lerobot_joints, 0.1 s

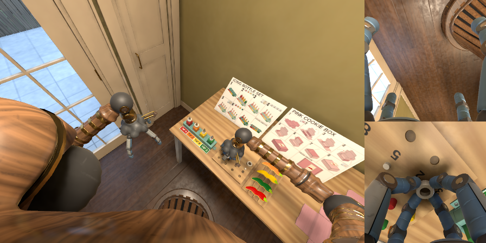R joints 64 50 -114 111 44 -87 -1, 504 -186 41, 0 0 -100, 51 86 0, 28, tips 0 -24 179, 24 0 179, 0 23 179, -24 0 179. L joints -82 -52 77 147 58 -115 136, 365 340 268, -1 0 -100, 0 -100 0, 195, tips 0 110 179, 110 0 179, 0 -110 179, -110 0 179. Torso joints 523. Base. Camera 103 21 935, 53 16 -83, 29 -96 0
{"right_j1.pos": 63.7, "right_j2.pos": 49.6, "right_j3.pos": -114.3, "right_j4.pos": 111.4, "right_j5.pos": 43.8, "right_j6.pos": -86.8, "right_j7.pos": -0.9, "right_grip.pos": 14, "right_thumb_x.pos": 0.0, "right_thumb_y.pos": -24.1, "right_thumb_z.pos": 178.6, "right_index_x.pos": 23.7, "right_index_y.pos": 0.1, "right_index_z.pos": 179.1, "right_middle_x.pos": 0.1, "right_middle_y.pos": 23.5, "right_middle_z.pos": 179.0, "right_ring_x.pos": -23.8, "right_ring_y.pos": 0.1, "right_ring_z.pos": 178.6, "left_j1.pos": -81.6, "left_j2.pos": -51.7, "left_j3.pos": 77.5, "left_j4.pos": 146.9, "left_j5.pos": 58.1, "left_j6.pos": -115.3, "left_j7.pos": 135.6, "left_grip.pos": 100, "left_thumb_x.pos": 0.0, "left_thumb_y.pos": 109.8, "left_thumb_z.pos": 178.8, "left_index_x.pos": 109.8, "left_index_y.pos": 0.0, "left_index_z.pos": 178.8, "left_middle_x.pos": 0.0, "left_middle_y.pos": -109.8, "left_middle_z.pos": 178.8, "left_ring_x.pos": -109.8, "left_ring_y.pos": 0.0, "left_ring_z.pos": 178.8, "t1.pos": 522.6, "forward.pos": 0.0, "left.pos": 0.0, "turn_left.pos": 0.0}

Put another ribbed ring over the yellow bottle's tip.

{"right_j1.pos": 61.9, "right_j2.pos": 50.7, "right_j3.pos": -112.1, "right_j4.pos": 113.3, "right_j5.pos": 45.7, "right_j6.pos": -89.1, "right_j7.pos": -1.3, "right_grip.pos": 7, "right_thumb_x.pos": 0.0, "right_thumb_y.pos": -17.0, "right_thumb_z.pos": 174.4, "right_index_x.pos": 11.6, "right_index_y.pos": 0.2, "right_index_z.pos": 172.7, "right_middle_x.pos": 0.0, "right_middle_y.pos": 11.3, "right_middle_z.pos": 172.6, "right_ring_x.pos": -11.7, "right_ring_y.pos": 0.1, "right_ring_z.pos": 172.4, "left_j1.pos": -81.6, "left_j2.pos": -51.7, "left_j3.pos": 77.4, "left_j4.pos": 146.9, "left_j5.pos": 58.0, "left_j6.pos": -115.2, "left_j7.pos": 135.6, "left_grip.pos": 100, "left_thumb_x.pos": 0.0, "left_thumb_y.pos": 109.8, "left_thumb_z.pos": 178.8, "left_index_x.pos": 109.8, "left_index_y.pos": 0.0, "left_index_z.pos": 178.8, "left_middle_x.pos": 0.0, "left_middle_y.pos": -109.8, "left_middle_z.pos": 178.8, "left_ring_x.pos": -109.8, "left_ring_y.pos": 0.0, "left_ring_z.pos": 178.8, "t1.pos": 522.7, "forward.pos": -0.1, "left.pos": 0.0, "turn_left.pos": 0.0}
